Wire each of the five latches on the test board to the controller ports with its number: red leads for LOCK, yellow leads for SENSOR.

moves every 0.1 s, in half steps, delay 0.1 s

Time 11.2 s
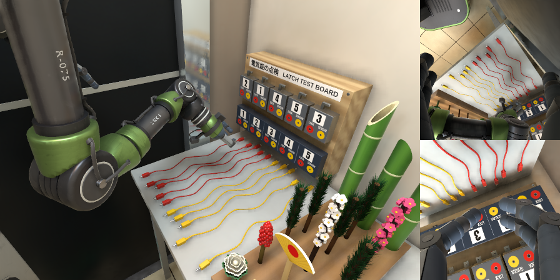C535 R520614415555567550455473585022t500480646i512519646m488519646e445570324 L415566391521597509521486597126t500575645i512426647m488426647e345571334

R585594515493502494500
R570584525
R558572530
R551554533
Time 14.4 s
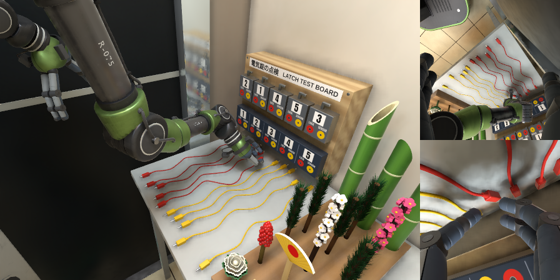C535 R548640425566566536480469593022t500480646i512519647m488519646e462569354 L415566391521597509521486597126t500575645i512426647m488426647e345571334

hold
hold
R502500499500472500500
R506502500499448502500t500501500
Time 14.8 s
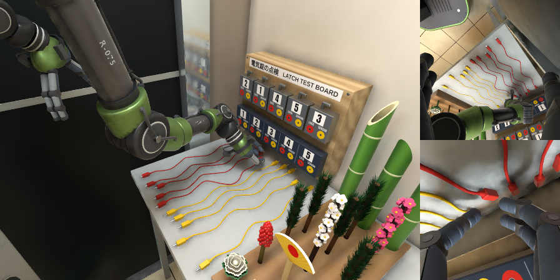C535 R548640426566567536481469593022t500480646i512519647m488519646e463568355 L415566391521597509521486597126t500575645i512426647m488426647e345571333

R509506498500440500500i500499500m500499500
R507510498502450501500t500503500i500496500m500497500
R504516499502470501500t500504499i500497499m500498500
R502520501t500512495i500491497m500492497
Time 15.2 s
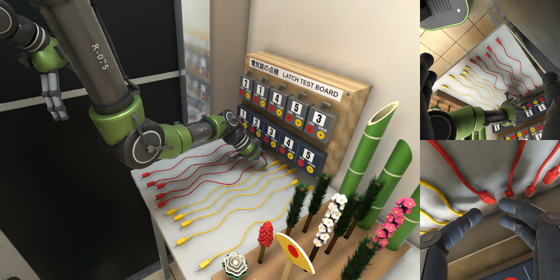C535 R549641426551567554454469583020t500482646i512518647m488518646e461570348 L415566391521597509521486597126t500575645i512426647m488426647e345571334

R499516502t500505500i500495500m500496500
R498510499i500497501m500497501
Rt500494502i500503501
R499500498m500497501
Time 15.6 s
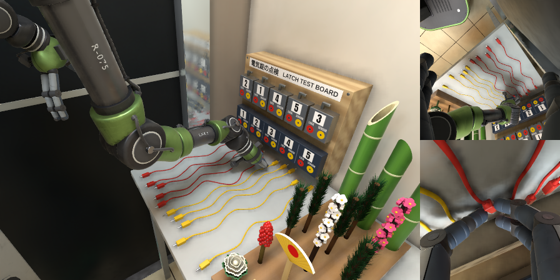C535 R549645427548567557449468580008t500488645i512513646m488513646e461570349 L415566391521597509521487597126t500575645i512426647m488426647e345571334

Rm500495500
Rt500497501m500495500
Rm500495500
Rm500495500
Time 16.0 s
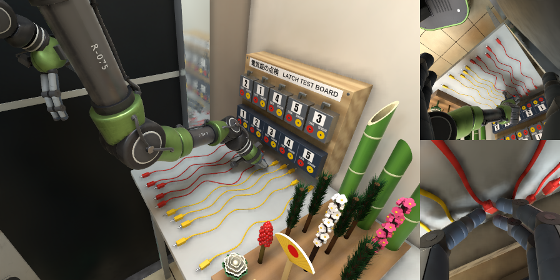C535 R549645427548567557449468580009t500486644i512516646m488509647e461570349 L415566391521597509521486597126t500575645i512426647m488426647e345571333

Rt500508497i500492497m500492496
Rt500521489i500481492m500483490
Rt500532479i500473486m500476484
Rt500523486i500476489m500483490
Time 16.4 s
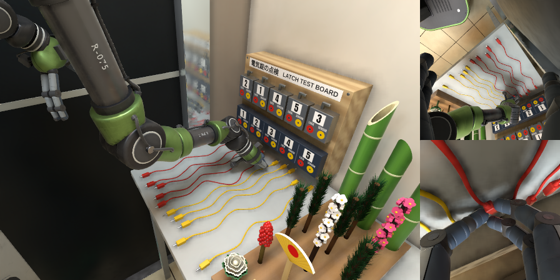C535 R549645427548567557449468580000t500492642i512513645m488500643e461570349 L415566391521597509521487597126t500575645i512426647m488426647e345571334

Rt500515492i500480491m500490495
Rt500510496i500483493m500495498
Ri500482492m500494497
R498496499t500512494i500481492m500492496
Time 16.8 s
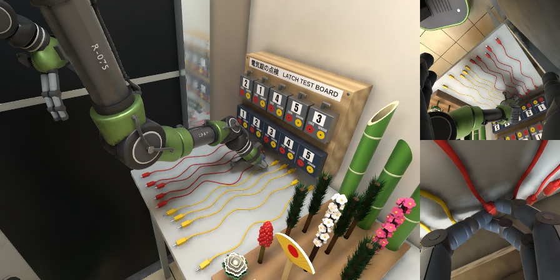C535 R550645427548567557450468580000t500493641i512513646m488498642e461570349 L415566391521597509521486597126t500575645i512426647m488426647e345571334

Rt500514493
Rt500515493i500480491m500491495
R499498498m500491495
Rt500516492i500479490m500490495
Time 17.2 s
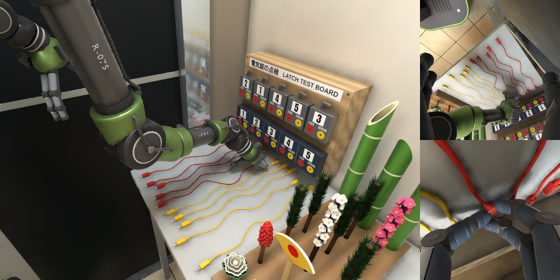C535 R549645427548567557450468580000t500493642i512513646m488498642e461570349 L415566391521597509521486597126t500575645i512426647m488426647e345571334

R495492496t500517491i500478489m500489494
R489482493500502500500t500518491i500477489
R478470488501510498500t500518490i500476488m500488493
R462458479501524498500t500519490
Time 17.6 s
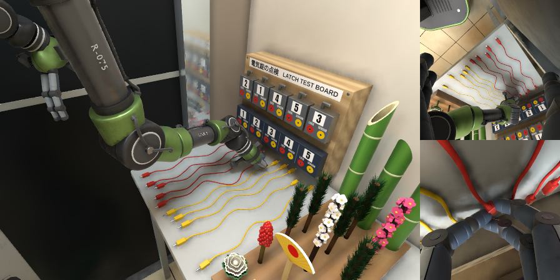C535 R549644427548567557450468580000t500493642i512513646m488497642e461570348 L415566391521597509521487597126t500575645i512426647m488426647e345571333

R450448470500536500500t500519489i500475487m500487492
R444438464503542503500t500521488i500473486m500486491
R445430458509538506500t500524485i500471484m500484489
R453420454517526513500t500525484i500470483m500483489
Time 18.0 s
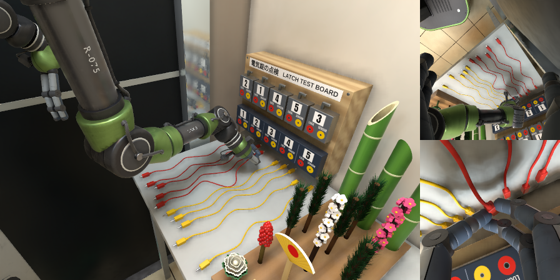C535 R542636422557567547465468588000t500493642i512513646m488496642e455571343 L415566391521597509521486597126t500575645i512426647m488426647e345571333

R472420459523514515500
R496432476520506512500t500524485i500469483
R512454493514502508500
R514474502
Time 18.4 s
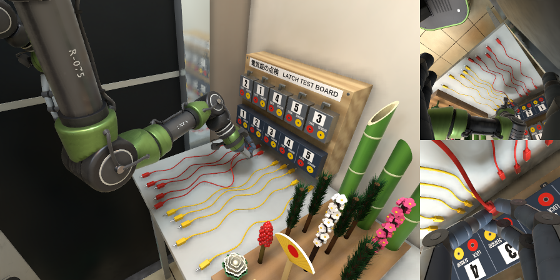C535 R536623415558566547479456587000t500494642i512513646m488496642e449571335 L415566391521597509521486597126t500575645i512426647m488426647e345571334

hold
hold
hold
hold
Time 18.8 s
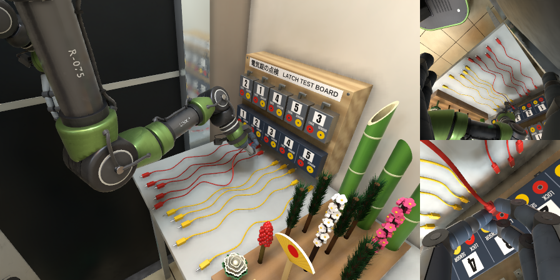C535 R538620416557566549480453586000t500494642i512513646m488495642e450571335 L415566391521597509521487597126t500575645i512426647m488426647e345571334

R512498503500494500500
R525498509498490501500
R531496515498488501500
R529496514498492501500
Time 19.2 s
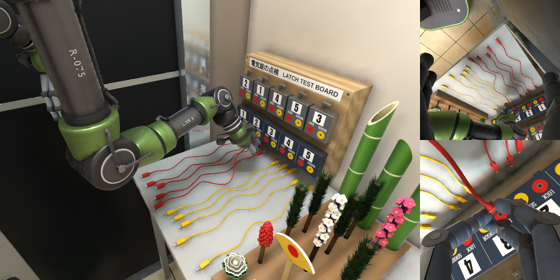C535 R541620417554567551476454585000t500494642i512513646m488495642e452571338 L415566391521597509521486597126t500575645i512426647m488426647e345571334

R523496513499496502500t500523486i500469482
R516498509
R511498505
R508498502
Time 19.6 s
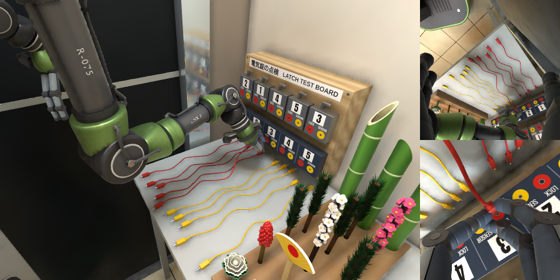C535 R545619419552567552475454585000t500494642i512513646m488495642e454571340 L415566391521597509521487597126t500575645i512426647m488426647e345571334

R506498502
R507498504
R511498507
R516498509i500468481
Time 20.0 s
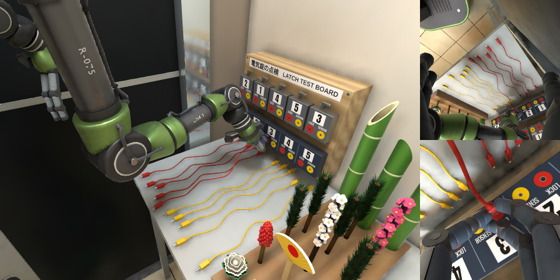C535 R546620420552568552475454585000t500494642i512513646m488495642e455571342 L415566391521597509521486597126t500575645i512426647m488426647e345571334

R523498513
R527500516
R525500515
Rt500526482i500473486
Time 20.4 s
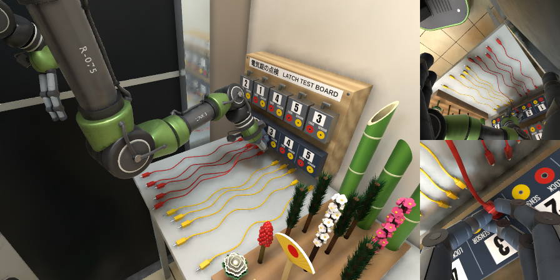C535 R548620422552568552475454585000t500494641i512512645m488495642e458570344 L414566391521597509521486597126t500575645i512426647m488426647e345571333

hold
hold
hold
R503496503
R495494496
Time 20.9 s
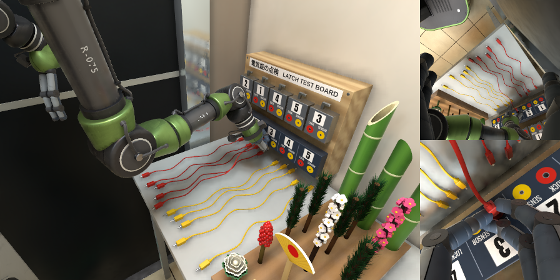C535 R549620422552568552475454585000t500495641i512513645m488495642e458570344 L414566391521597509521486597126t500575645i512426647m488426647e345571333

R493494496 L502500501
Rt500520488i500478490m500488492
R496494501t500507497i500492498m500496498
R497496503t500499500i500501500m500501500
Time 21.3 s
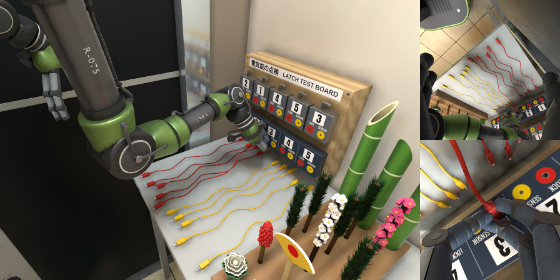C535 R548620421552568552475454585000t500494641i512514646m488496642e457571343 L415566392521597509521487597126t500575645i512426647m488426647e345571334

R496496505t500498500i500502500m500501500
Rt500498499i500503499m500502499
Rt500498499i500504499m500503499
Ri500502500m500503500
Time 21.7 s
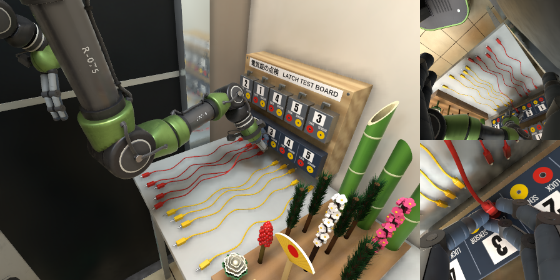C535 R548619422553567552475454585000t500490642i512516646m488498642e457571343 L415566391521597509521486597126t500575645i512426647m488426647e345571334

Ri500499501
R497498497
R489494493i500498500
R482488489t500497501i500501500m500507502
R472474482t500493503i500502500m500515503
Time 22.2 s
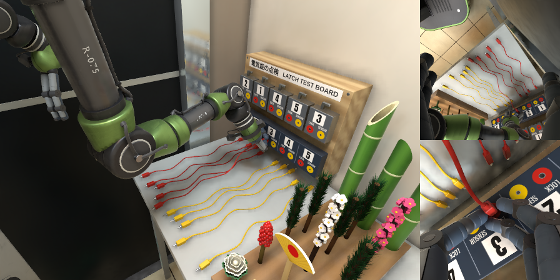C535 R548619422553567552475454585003t500488641i512516646m488500642e457571343 L415566391521597509521487597126t500575645i512426647m488426647e345571334

R462462473501498498500t500490504i500503500m500515504
R451456460497496495500t500494503m500512503
R443460443492492492500t500498502
R437476419482486483500m500504501
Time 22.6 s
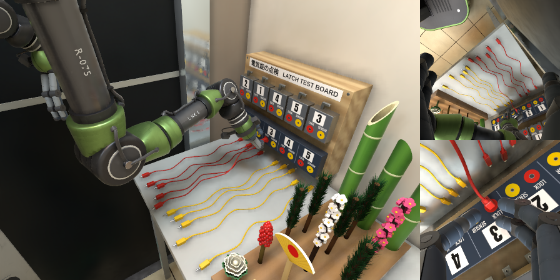C535 R542614418553567552474454585020t500480645i512518646m488515646e452571338 L415566391521597509521487597126t500575645i512426647m488426647e345571333

R438496402474482474500
R453524413472480474500
R479544440477484477500
R513566483485490486500
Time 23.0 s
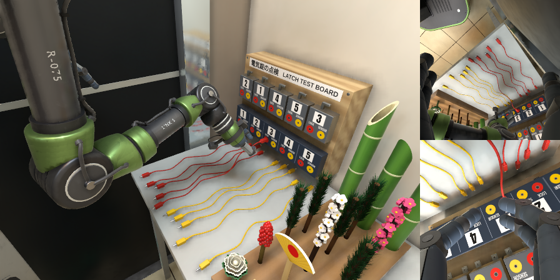C535 R532612403556567548461470587022t500480646i512519646m488518646e440570323 L415566391521597509521486597126t500575645i512426647m488426647e345571334

R539582517
R555588540
R558588547
R554574544
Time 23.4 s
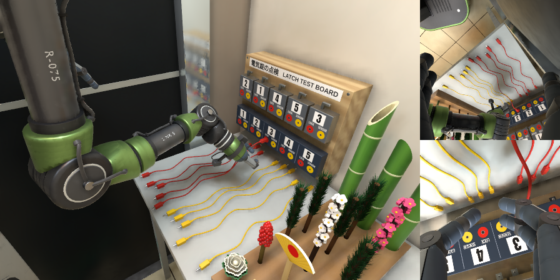C535 R538628404558566547455478587022t500480646i512519646m488519647e445571330 L415566391521597509521486597126t500575645i512426647m488426647e345571334

R551560541
R546542537
R540530534
R527516522
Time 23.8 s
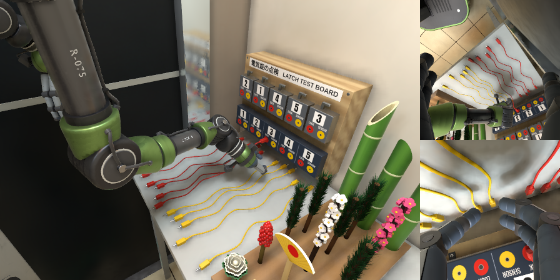C535 R547638412558566547455478587022t500480646i512519646m488519647e454571340 L415566391521597509521486597126t500575645i512426647m488426647e345571334

R514506510
hold
hold
hold
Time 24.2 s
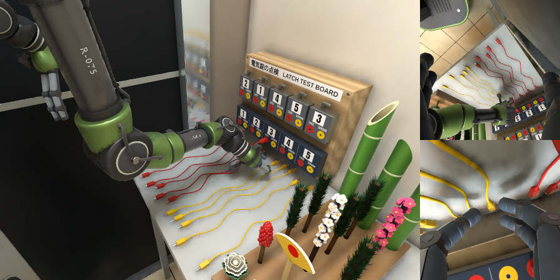C535 R550640414558567547455478587022t500480646i512519646m488519647e456571342 L415566391521597509521487597126t500575645i512426647m488426647e345571334

hold
R505510491491516494500
R511518482485532488500
R511522484485530486500
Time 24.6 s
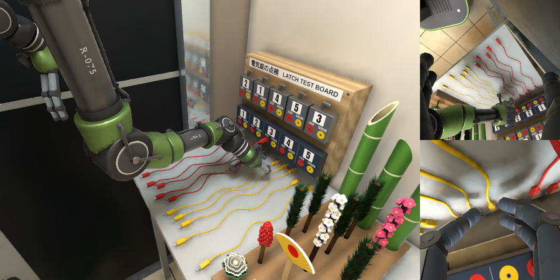C535 R550640414560567545457479588022t500480646i512519646m488519647e456571343 L415566391521597509521486597126t500575645i512426647m488426647e345571334

R505518489490518491500
R491512487
R478504482
R462502473500502500500
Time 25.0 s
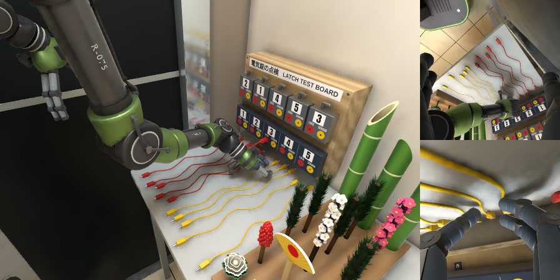C535 R552644412569565531469488594022t500480646i512519646m488519647e460570348 L415566392521597509521487597126t500575645i512426647m488426647e345571334

R453502468
R447502467
R447500467i500499501
R456496471
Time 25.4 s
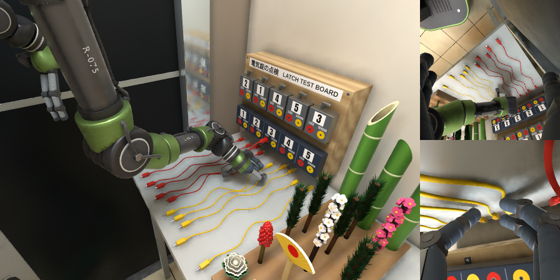C535 R544644406570565531470488595022t500480646i512520646m488519647e453571340 L415566391521597509521486597126t500575645i512426647m488426647e345571334

R468488481
R490480497503500503500
R511472513509502505500i500498499
R533478530514506508500i500500499
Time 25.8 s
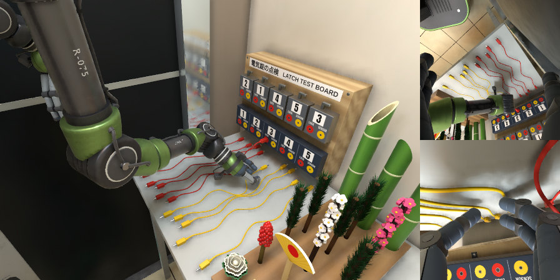C535 R539643404569565531470488594022t500480646i512519647m488519647e451571337 L415566391521597509521486597126t500575645i512426647m488426647e345571334

R547486542520510512500
R555494550523510515500
R553496548523510515500
R537496533516506511500
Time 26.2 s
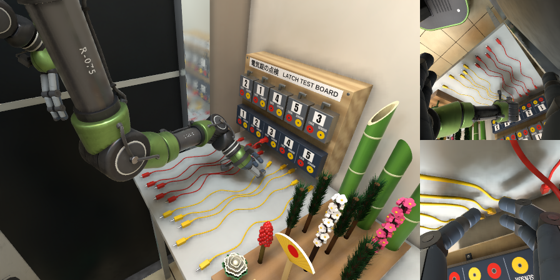C535 R546640410567566534475476594022t500480646i512519646m488519647e455571343 L415566391521597509521486597126t500575645i512426647m488426647e345571334

hold
hold
hold
hold
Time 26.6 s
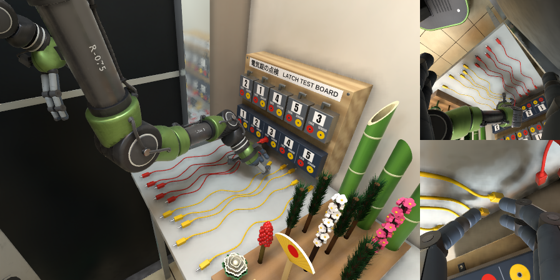C535 R551640415564567537479469593022t500480646i512519646m488519647e459570347 L415566391521597509521486597126t500575645i512426647m488426647e345571333

hold
R506500479487476488500
R511504461473454478500
R510514455471450478500
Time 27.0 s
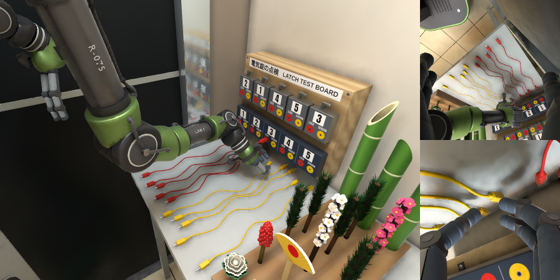C535 R551640415564566538476470592022t500480646i512519646m488519647e459570346 L415566391521597509521487597126t500575645i512426647m488426647e345571334

R505520466478462483500
R501522482
R498518491495492495500
R484510489
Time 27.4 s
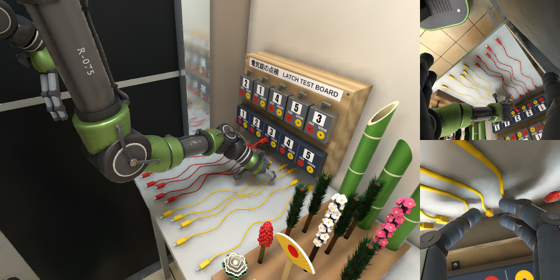C535 R553643408561566544451488586022t500480646i512519646m488519647e455571341 L415566391521597509521486597126t500575645i512426647m488426647e345571333

R470504481
R456504471
R455500469499500502500
R465488476
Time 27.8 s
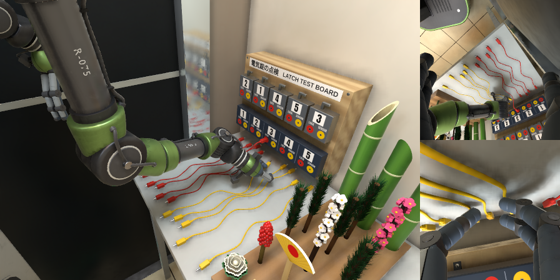C535 R550644406562565545450488586022t500480646i512519646m488519647e453571338 L415566392521597509521487597126t500575645i512426647m488426647e345571334

R482478491501500502500
R503474519508500508500i500499501
R519480543516498517500i500499500
R531488560521498522500
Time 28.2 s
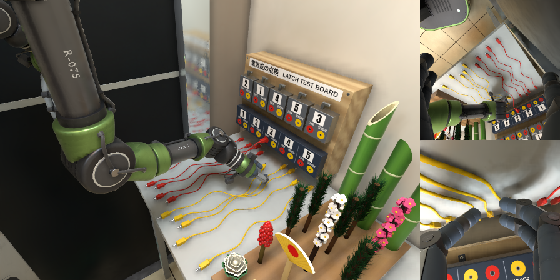C535 R546641405560566546450486586022t500480646i512519647m488519647e449571335 L415566391521597509521486597126t500575645i512426647m488426647e345571334

R533494561521498522500
R523496544516498517500
R509496521
hold
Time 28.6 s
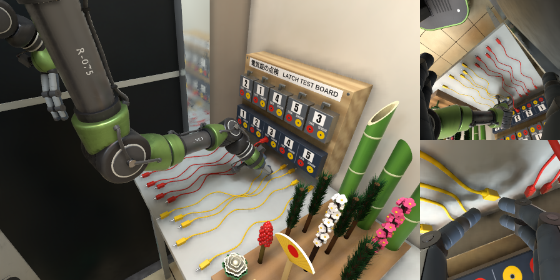C535 R551640415551567554452470582022t500480646i512518646m488519647e456571341 L415566391521597509521487597126t500575645i512426647m488426647e345571334

hold
hold
hold
R501502496500476500500
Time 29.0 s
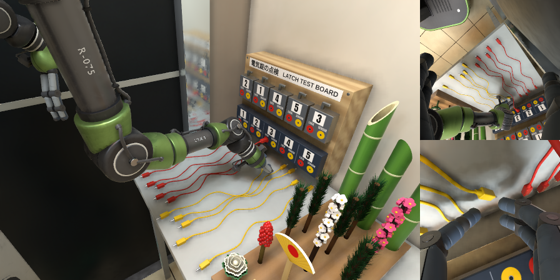C535 R551640416550567555452469582022t500480646i512518646m488519647e456571342 L415566391521597509521486597126t500575645i512426647m488426647e345571333

R502504494500454500500t500501500m500499500
R502508492501450498500
R502510494501462498500t500503500i500497500m500497500
R501518496501480498500t500506498i500496499m500496499
